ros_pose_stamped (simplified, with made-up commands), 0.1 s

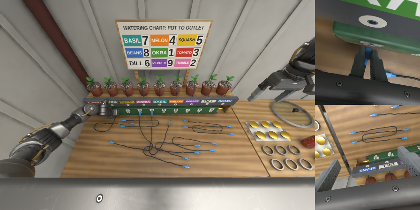R 422 -467 443, 0 0 -100, 0 100 0, 110. L 601 346 57, 47 1 -88, 1 -100 -1, 12. Base. Head 0 52. Camera 119 -1 784, 62 0 -78, 0 -100 0
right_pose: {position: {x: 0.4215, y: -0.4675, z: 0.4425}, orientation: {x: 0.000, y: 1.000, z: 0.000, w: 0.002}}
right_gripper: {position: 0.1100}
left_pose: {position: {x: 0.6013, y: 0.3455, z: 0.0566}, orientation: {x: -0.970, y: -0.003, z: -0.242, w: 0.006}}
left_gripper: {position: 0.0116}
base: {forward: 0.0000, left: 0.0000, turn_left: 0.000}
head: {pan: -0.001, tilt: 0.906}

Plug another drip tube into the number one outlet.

right_pose: {position: {x: 0.4206, y: -0.4678, z: 0.4418}, orientation: {x: 0.000, y: 1.000, z: 0.000, w: 0.002}}
left_pose: {position: {x: 0.6211, y: 0.3446, z: 0.0554}, orientation: {x: -0.968, y: -0.005, z: -0.251, w: 0.002}}
left_gripper: {position: 0.0000}
base: {forward: 0.0002, left: 0.0000, turn_left: 0.000}
